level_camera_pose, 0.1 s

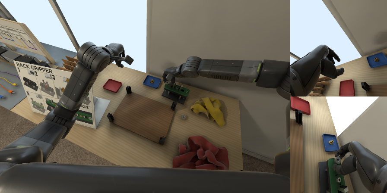R 140 524 456, 0 100 0, -47 1 88, 23, tips 15 27 124, 24 66 126, 6 65 125, -9 40 59, -22 40 54. L -111 366 456, 8 93 35, -14 36 -92, 13, tips 15 -27 124, 15 -66 125, 6 -44 74, -10 -40 66, -21 -39 60. Base. Head 2 55. Camera 622, 0 83 56, 100 0 0
R535631364500600500453501588023t500500500i500500500m500500500r500500500l500500500 L472591364508593535486536408013t500500500i500500500m500500500r500500500l500500500 B500500500 E500500

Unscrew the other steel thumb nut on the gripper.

R535631364500600499490501600025t500499500i500502499m500501499 Li500499500m500500499
